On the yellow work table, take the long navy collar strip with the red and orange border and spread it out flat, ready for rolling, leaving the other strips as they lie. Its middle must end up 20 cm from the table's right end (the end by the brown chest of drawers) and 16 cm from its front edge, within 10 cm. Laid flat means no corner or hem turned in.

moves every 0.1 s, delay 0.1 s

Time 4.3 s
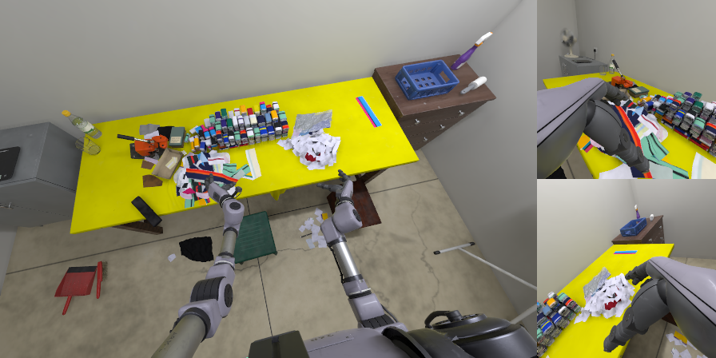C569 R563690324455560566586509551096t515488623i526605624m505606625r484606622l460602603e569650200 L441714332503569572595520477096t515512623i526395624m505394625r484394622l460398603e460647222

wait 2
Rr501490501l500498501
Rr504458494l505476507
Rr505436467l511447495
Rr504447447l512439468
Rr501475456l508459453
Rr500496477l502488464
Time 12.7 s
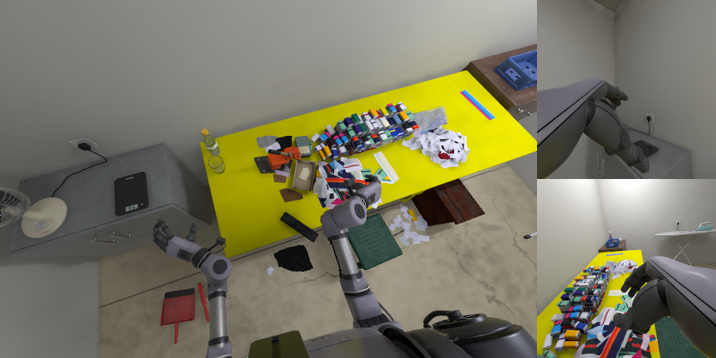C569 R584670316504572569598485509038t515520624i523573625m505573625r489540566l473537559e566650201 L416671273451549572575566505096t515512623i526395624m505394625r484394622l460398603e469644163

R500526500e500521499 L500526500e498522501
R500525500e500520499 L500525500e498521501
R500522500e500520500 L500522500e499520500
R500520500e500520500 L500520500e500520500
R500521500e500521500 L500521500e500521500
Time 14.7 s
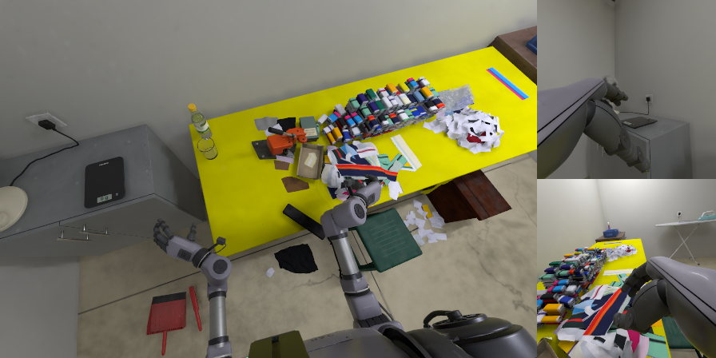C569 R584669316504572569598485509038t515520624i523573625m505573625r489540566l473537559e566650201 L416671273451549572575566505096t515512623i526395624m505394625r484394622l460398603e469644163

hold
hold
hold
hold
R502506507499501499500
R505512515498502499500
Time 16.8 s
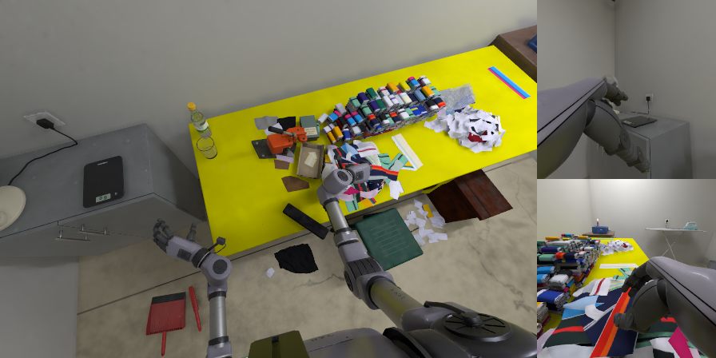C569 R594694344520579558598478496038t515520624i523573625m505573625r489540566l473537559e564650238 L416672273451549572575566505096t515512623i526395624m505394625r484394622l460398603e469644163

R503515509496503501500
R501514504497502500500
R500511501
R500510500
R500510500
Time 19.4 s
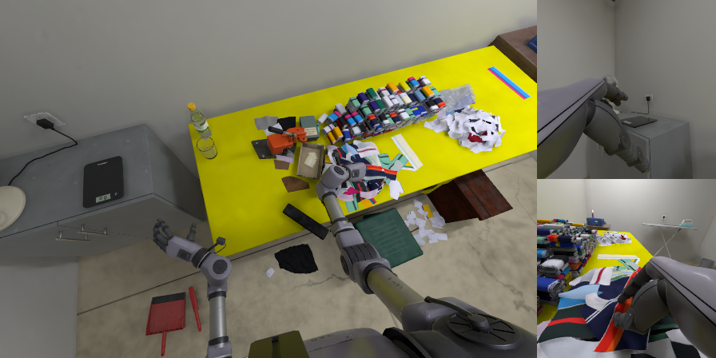C569 R595702347521582553598479494024t516521624i520548625m505574625r489540565l473537559e563648245 L416672273451549572575566505096t515512623i526395624m505394625r484394622l460398603e469644163

Rt504546480i498479488m500476491
Ri499483490m500478491r500500497
Rt504538481i498481489m500485494r500500497l500500498
Rt505536481i498477488m500493499l500500498
Rm500494499r500500497l500500498
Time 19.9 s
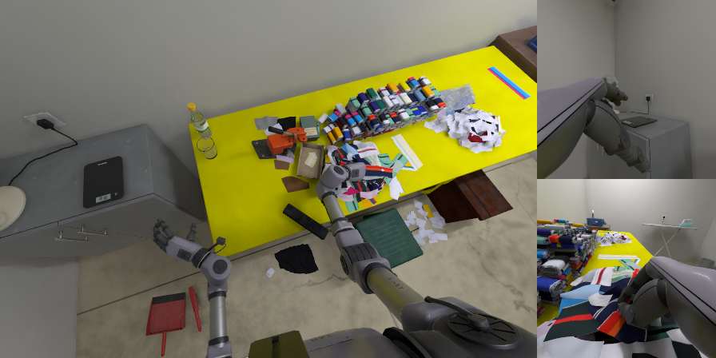C569 R595702347521582554598479494000t515538621i520548625m505552618r489540561l473538555e563648245 L416672273451549572575566505096t515512623i526395624m505394625r484394622l460398603e469645163

Rt506534481m500493499r500501497l500501498
Rt506536480m500492498l500501498
Rm500492497r500501498l500501498
Rt506536479m500491496r500501498l500501498
Rt507536479
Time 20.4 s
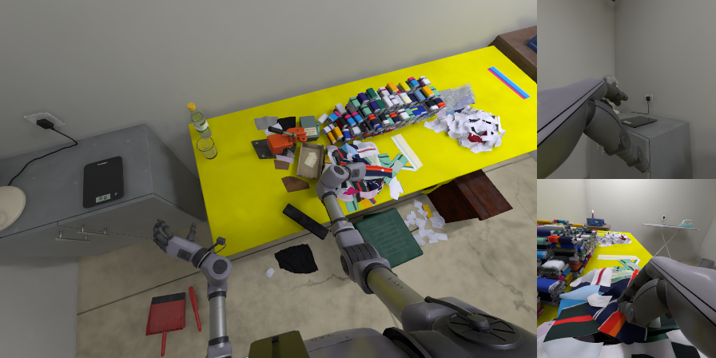C569 R595702347521582554598479494000t514539621i520547625m505551619r488542556l472539551e563648245 L416672273451549572575566505096t515512623i526395624m505394625r484394622l460398603e469645163

Rr500501499l500501499
Rr500502499l500501499 L500500499
R501502499t505530485i499483491m500496499r500501501l500501500
R501499499t502508497i500503499m500509504r500499505l500499504
R500498499t501485503i502521502m500521506r501496507l501498506
R500499499t501478503i502525501m500524506r500498507l500499505
R500499497t501473503i502522499m500520503r500499506l500499505
R499498494t500483501i501513499m500508501
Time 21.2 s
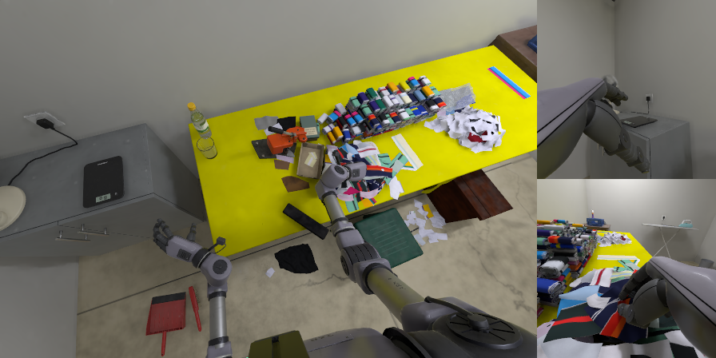C569 R595701347521582553598479494029t515526624i522568626m505572625r489540563l473538557e563648244 L416671273451549572575566505096t515512623i526395624m505394625r484394622l460398603e469644163

R498498491t500495500
R498498491t500502500i500502501m500498500
R499499491499501500500
R499500491498501500500i500499500m500499500
R499499492498500500500
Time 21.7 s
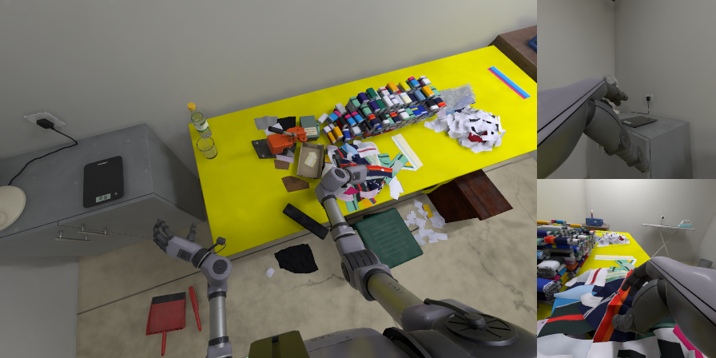C569 R594700342521583552598479493043t515518624i523576626m505575625r489540566l473538559e563650239 L416671273451549572575566505096t515512623i526395624m505394625r484394622l460398603e469644163

R499500492498500500500
R499501494498501500500
hold
hold
hold
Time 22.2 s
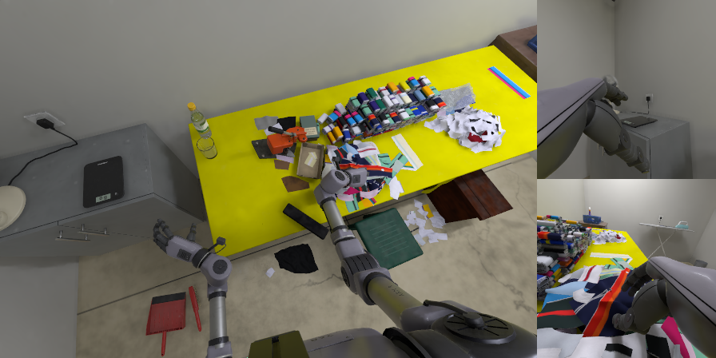C569 R594700339522584550598479493042t515518624i523575625m505575625r489540566l473538559e563650238 L416671273451549572575566505096t515512623i526395624m505394625r484394622l460398603e469644163

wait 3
Rt500501500i500499500m500498500
Rt500504500i500496500m500495500
Ri500495500m500495500
Rt500504500i500495500m500495500
Rt500504500i500495500m500495500
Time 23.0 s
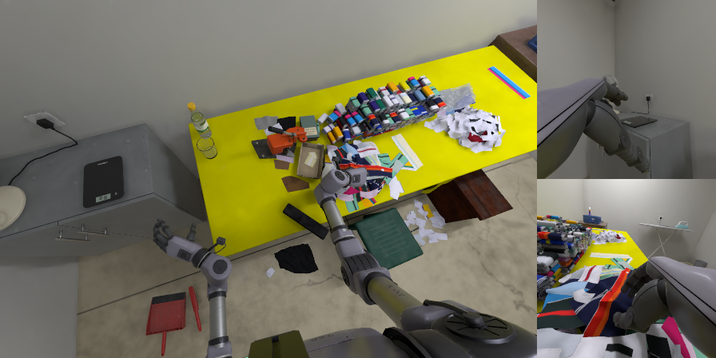C569 R594700339522584550598479493034t515522624i523570625m505570625r489540566l473538559e563650238 L416671273451549572575566505096t515512623i526395624m505394625r484394622l460398603e469644163

Rt500504500i500496500m500495500
Rt500504500i500496500m500495500
Rt500504500i500495500m500495500
Rt500504500m500495500
Rt500504500i500495500m500495500
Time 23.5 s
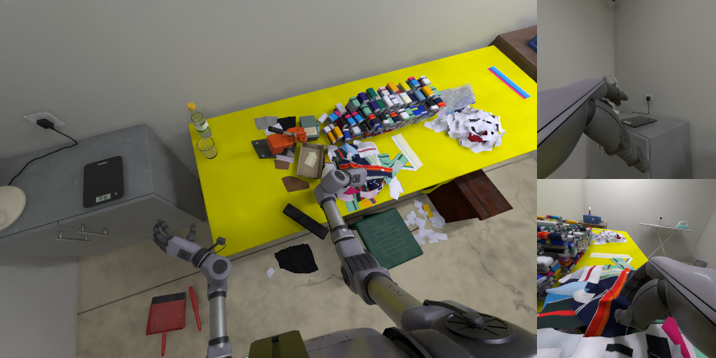C569 R594700339522584550598479493021t515527624i522564625m505562626r489540566l473538559e563650238 L416671273451549572575566505096t515512623i526395624m505394625r484394622l460398603e469644163

Rt500504500i500495500m500494500
Rt500504500i500495500m500494500
Rt499505500i500495500m500494500
Rt499505500i500495500m500494500
Rt500505500i500495500m500494500
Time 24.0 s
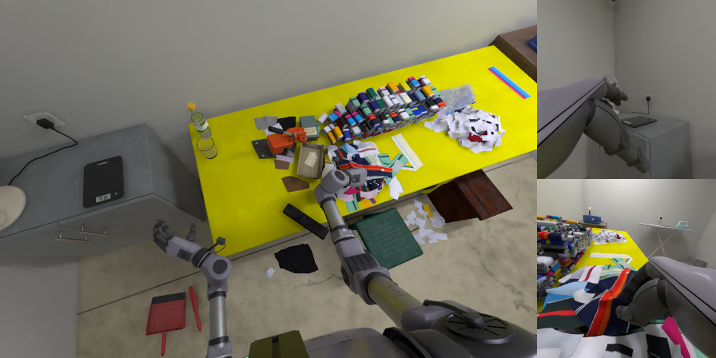C569 R594700339522584550598479493007t515534624i521557625m505554626r489540566l473538559e563650238 L416671273451549572575566505096t515512623i526395624m505394625r484394622l460398603e469644163

Rt500505500i499495500m500494500
Rt500505500i499494500m500494500
Rt500505500i499494499m500496499
Rt500506500i499494499
Rt500508499
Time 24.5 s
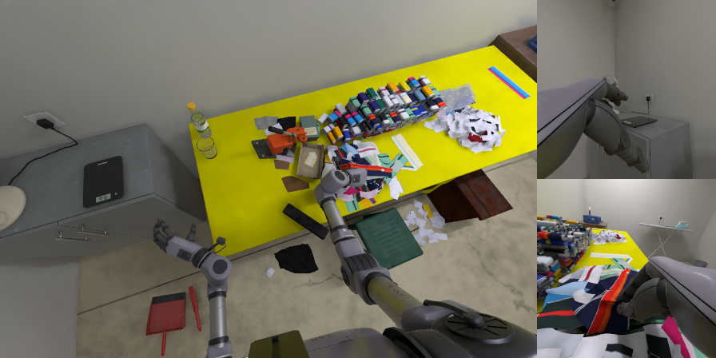C569 R594700339522584550598479493000t515537626i521551626m505549626r489540566l473538559e563650238 L416672273451549572575566505096t515512623i526395624m505394625r484394622l460398603e469644163

Rt502519493i499490496m500491495r500500499l500500499
Rt505536482i498481491m500483489r500500497l500500497
Rt508549469i498473486m500476483
Rr500500497
R500501500r500500497l500500498
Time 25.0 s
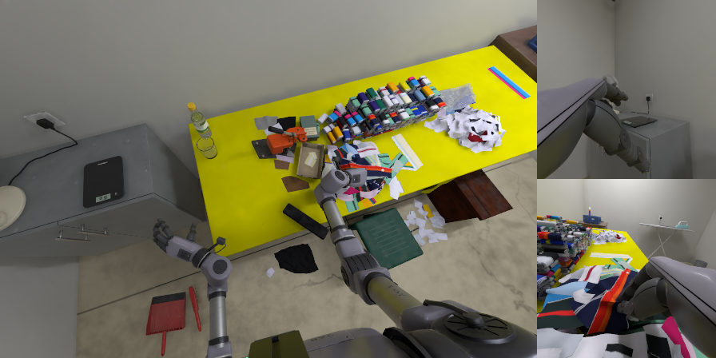C569 R594700339522584550598479493000t514539625i521551626m505547625r489540563l473538557e563650238 L416672273451549572575566505096t515512623i526395624m505394625r484394622l460398603e469644163

Rl500500498
Rr500500497l500500498
R500501500r500501497l500500498
Rl500501498
Rr500501497l500501498
Rr500501498l500501498
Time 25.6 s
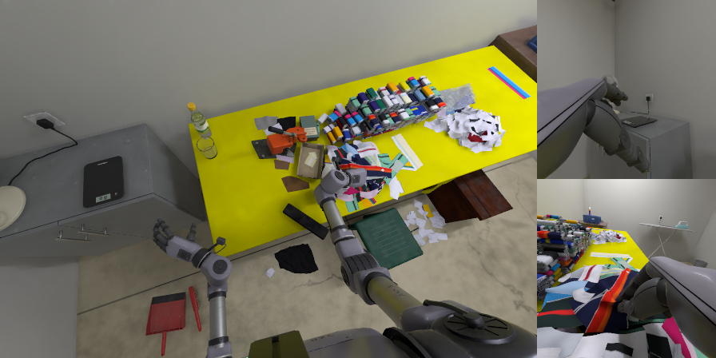C569 R594701339522584550598479493000t514539625i521551626m505547625r488541557l473539553e563650238 L416672273451549572575566505096t515512623i526395624m505394625r484394622l460398603e469644163

R500501500
Rr500501499l500501499
Rr500501499l500501499
Rr500501499
Rl500501499
hold
R500501500
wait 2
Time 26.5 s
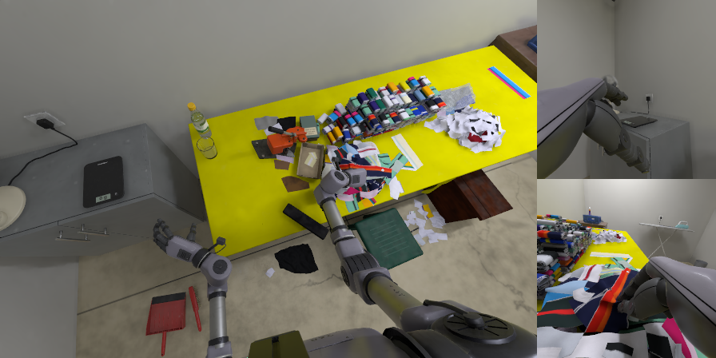C569 R594702339522584550598479493000t514539625i521551626m505547625r488543556l472540551e563650238 L416672273451549572575566505096t515512623i526395624m505394625r484394622l460398603e469644163

hold
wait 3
R501492500
R502485500
R504481500
R504480499
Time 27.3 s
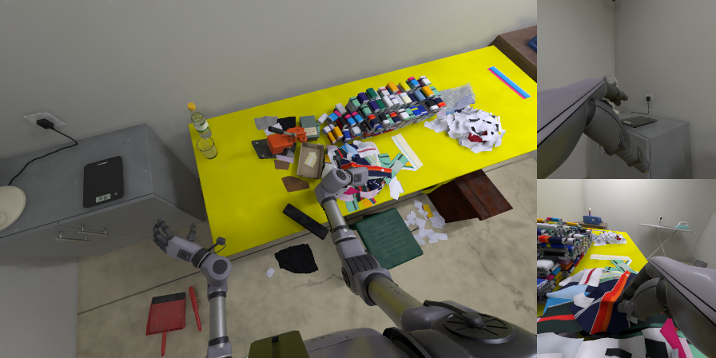C569 R594696339522584550598479493000t514539625i521551626m505547625r488543556l472540551e564650237 L416672273451549572575566505096t515512623i526395624m505394625r484394622l460398603e469644163

R503480500
R502485500
R501492500
R501498500
hold
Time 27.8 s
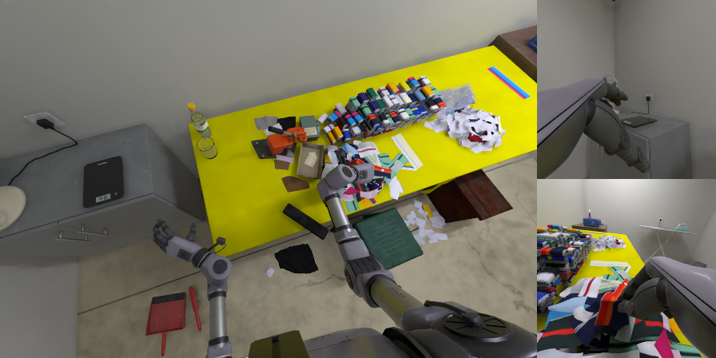C569 R596689339522584549598479493000t514539625i521551626m505547625r488543556l472540551e565650236 L416672273451549572575566505096t515512623i526395624m505394625r484394622l460398603e469644163

R500500500
hold
hold
hold
hold
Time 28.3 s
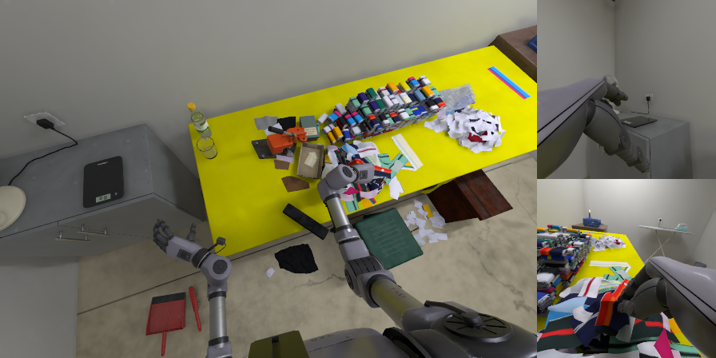C569 R596689339522584550598479493000t514539625i521551626m505547625r488543556l472540551e565650236 L416672273451549572575566505096t515512623i526395624m505394625r484394622l460398603e469644163

hold
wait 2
R504491501
R509482502501499500500
R520478508502496500500
R530476513503494500500
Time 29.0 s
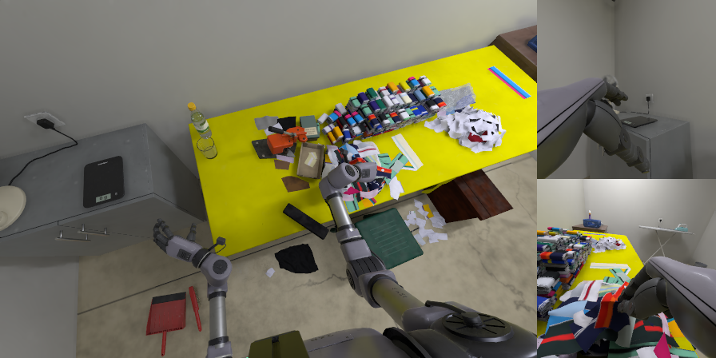C569 R600683341520583551598479495000t514539625i521551626m505547625r488543556l472540551e570650236 L416671273451549572575566505096t515512623i526395624m505394625r484394622l460398603e469644163

R535474516503493501500
R535473517503493501500
R536472518504493501500
R535474517504493500500
R536473516504493500500
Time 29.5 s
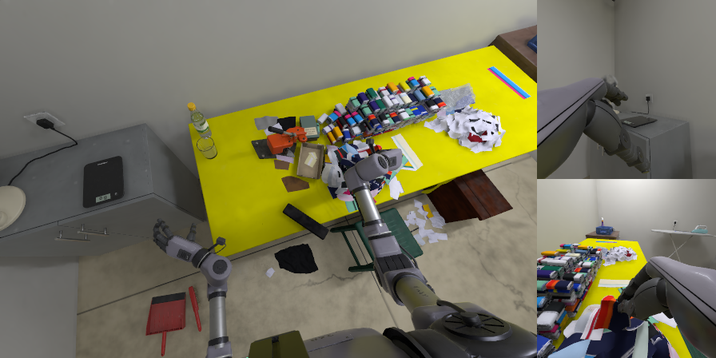C569 R619669351512580559598480507000t514539625i521551626m505547625r488543556l472540551e591643239 L416672273451549572575566505096t515512623i526395624m505394625r484394622l460398603e469644163

R536473516503493501500
R537472517503492501500
R536472518504492500500
R536473517504493500500
R535474517504493501500
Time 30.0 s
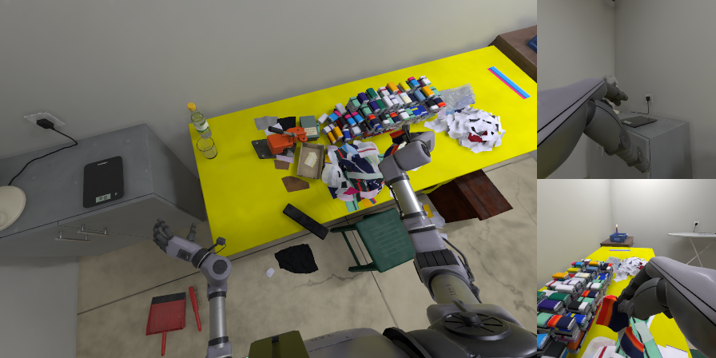C569 R636655359503576564596481519000t514539625i521551626m505547625r488543556l472540551e611630242 L416672273451549572575566505096t515512623i526395624m505394625r484394622l460398603e469644163

R535474517504493501500
R533475515503494500500
R526480512503495500500
R517487508502497500500
R508494503501498500500
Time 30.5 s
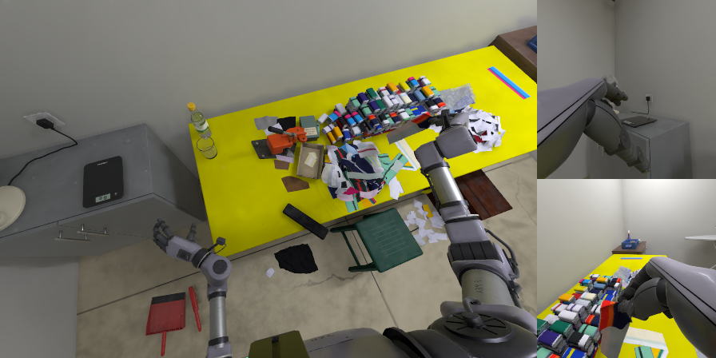C569 R653642368494572569594480528000t514539625i521551626m505547625r488543556l472540551e620619246 L416672273451549572575566505096t515512623i526395624m505394625r484394622l460398603e469644163

R502498501
R500500500t508546471
hold
hold
hold
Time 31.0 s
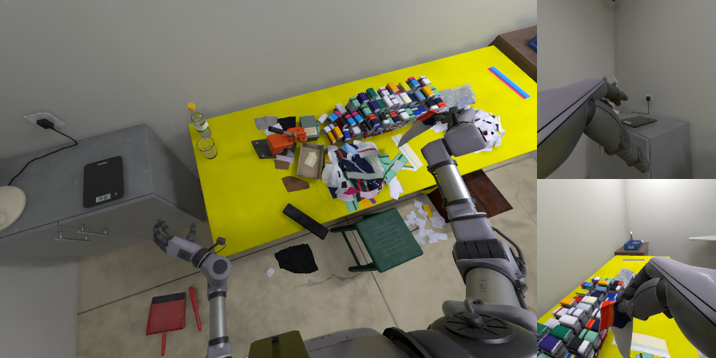C569 R654642368493572569594480530000t514539625i521551626m505547625r488543556l472540551e621619247 L416672273451549572575566505096t515512623i526395624m505394625r484394622l460398603e469644163

hold
hold
B500499500
B501496500
B501492500
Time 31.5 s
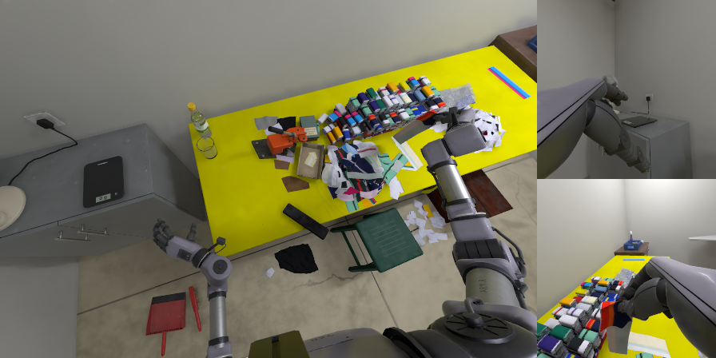C569 R654642368493572569594480529000t514539625i521551626m505547625r488543556l472540551e621619247 L416671273451549572575566505096t515512623i526395624m505394625r484394622l460398603e469644163

B502488499
B503483499
B504478499
B505473499
B506469498
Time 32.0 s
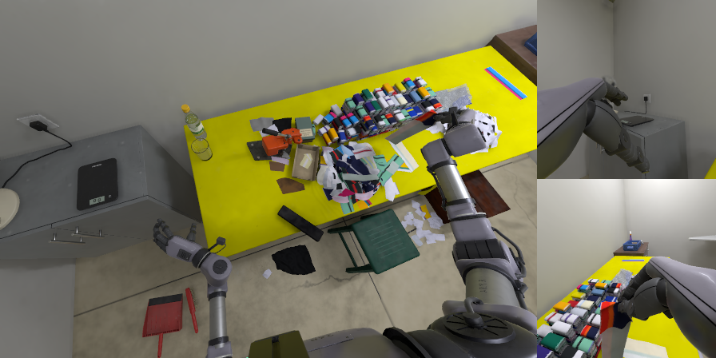C569 R654642368493572569594480529000t514539625i521551626m505547625r488543556l472540551e621619247 L416671273451549572575566505096t515512623i526395624m505394625r484394622l460398603e469644163

B506464498
B507461498
B508458498
B508454498
B509450498
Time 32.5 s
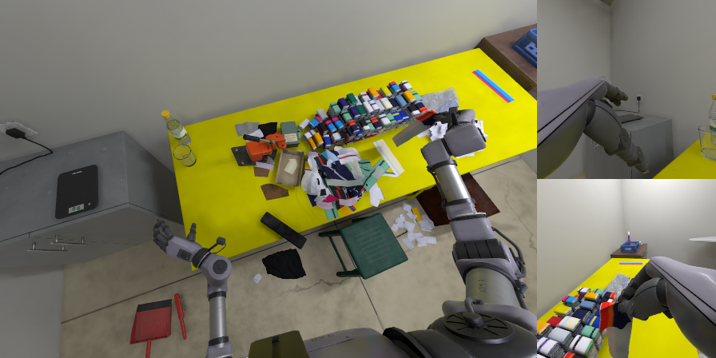C569 R654642368493572569594480529000t514539625i521551626m505547625r488543556l472540551e623619248 L416671273451549572575566505096t515512623i526395624m505394625r484394622l460398603e472644164

B509447498
B510443497
B511441497
B511439497
B511436497
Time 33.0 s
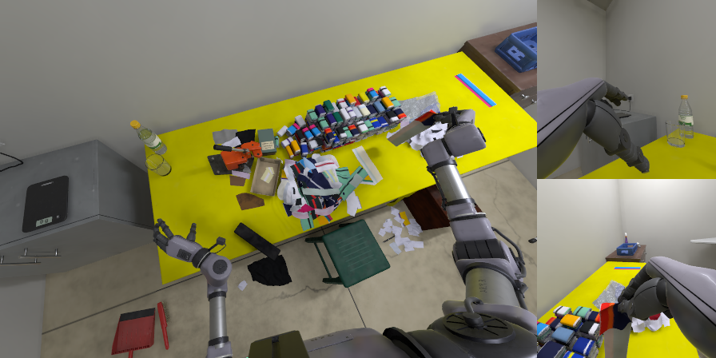C569 R654642368493572569594480529000t514539625i521551626m505547625r488543556l472540551e624619248 L416671273451549572575566505096t515512623i526395624m505394625r484394622l460398603e472644165

B511434497
B512433497
B513431497
B513429497
B512428497
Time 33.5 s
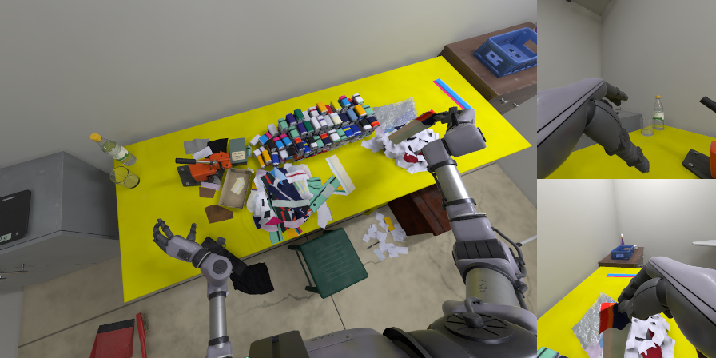C569 R654642368493572569594480529000t514539625i521551626m505547625r488543556l472540551e624619248 L416671273451549572575566505096t515512623i526395624m505394625r484394622l460398603e473644165

B513427496
B513426496
B513426496
B513426497
B513427497
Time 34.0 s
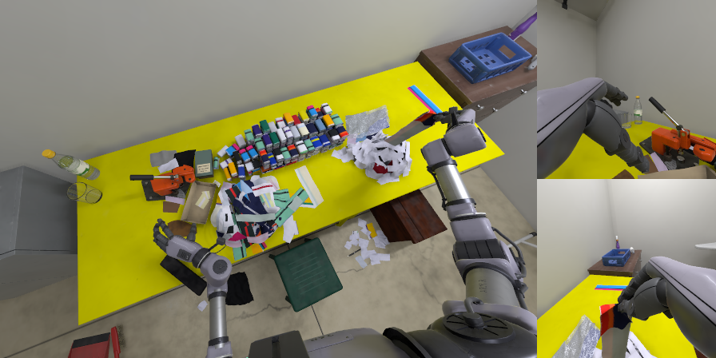C569 R654642368493572569594480529000t514539625i521551626m505547625r488543556l472540551e625619248 L416671273451549572575566505096t515512623i526395624m505394625r484394622l460398603e473644165

B513430497
B513429496
B512431497
B511432497
B511434497
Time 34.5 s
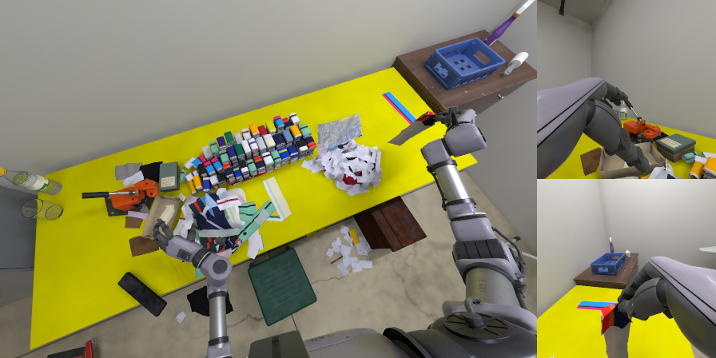C569 R654641368493572569594480529000t514539625i521551626m505547625r488543556l472540551e624619248 L416672273451549572575566505096t515512623i526395624m505394625r484394622l460398603e472644164

B511437497
B511440497
B511442497
B510446497
B509449498
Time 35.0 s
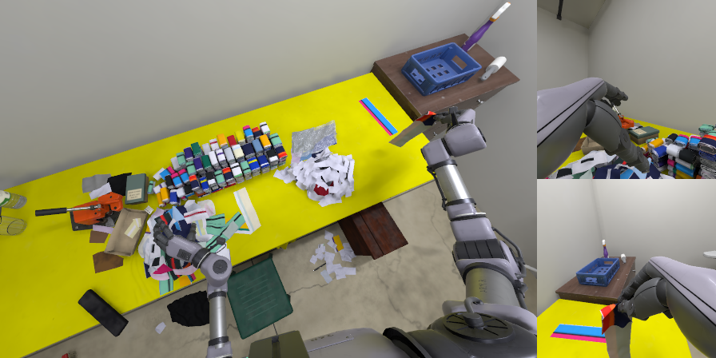C569 R654641368493572569593480529000t514539625i521551626m505547625r488543556l472540551e623619247 L416672273451549572575566505096t515512623i526395624m505394625r484394622l460398603e471644164

B508452498
B508456498
B507460498
B507463498
B506468498
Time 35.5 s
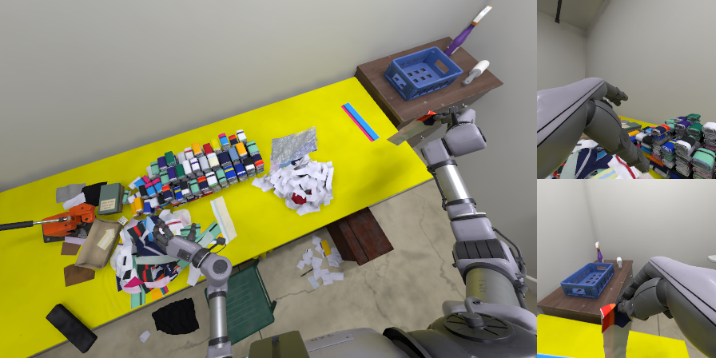C569 R654642368493572569594480529000t514539625i521551626m505547625r488543556l472540551e623619247 L416671273451549572575566505096t515512623i526395624m505394625r484394622l460398603e471644164

B505473499
B504477499
B503480499
B502485499
B502491500
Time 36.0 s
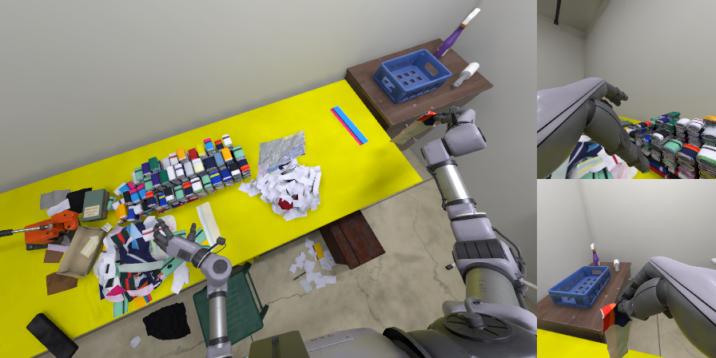C569 R654641368493572569593480529000t514539625i521551626m505547625r488543556l472540551e621619247 L416672273451549572575566505096t515512623i526395624m505394625r484394622l460398603e469644163

B501496500
hold
hold
hold
hold
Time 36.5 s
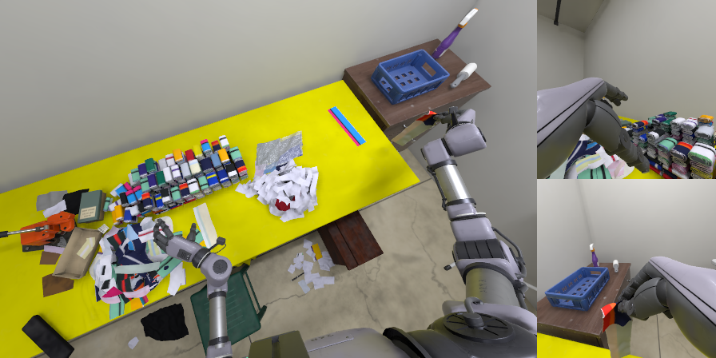C569 R654642368493572569594480529000t514539625i521551626m505547625r488543556l472540551e621619247 L416672273451549572575566505096t515512623i526395624m505394625r484394622l460398603e469644163

hold
hold
hold
hold
hold
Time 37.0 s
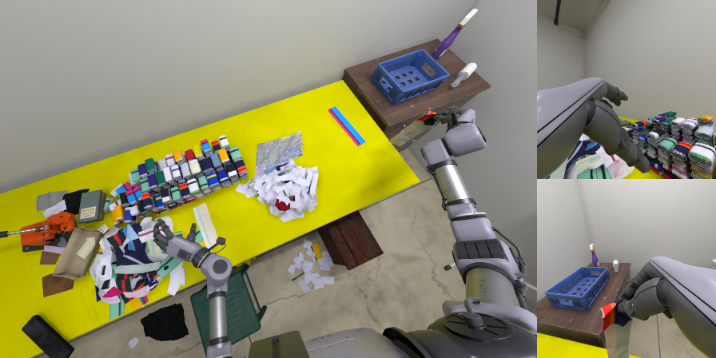C569 R654642368493572569594480529000t514539625i521551626m505547625r488543556l472540551e621619247 L416672273451549572575566505096t515512623i526395624m505394625r484394622l460398603e469644163

R500508495499499501500
R500518489497498502500
R501527483496497503500
R501532481495496504500
R500536479494496505500
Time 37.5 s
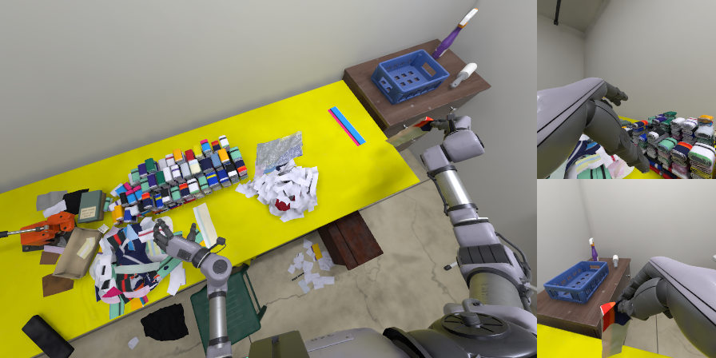C569 R654651363488575565593485533000t514539625i521551626m505547625r488543556l472540551e623618241 L416672273451549572575566505096t515512623i526395624m505394625r484394622l460398603e469644163

R497535479495497505500
R490534480494497505500
R483533482493497506500
R476530486494498507500
R470527488494499507500
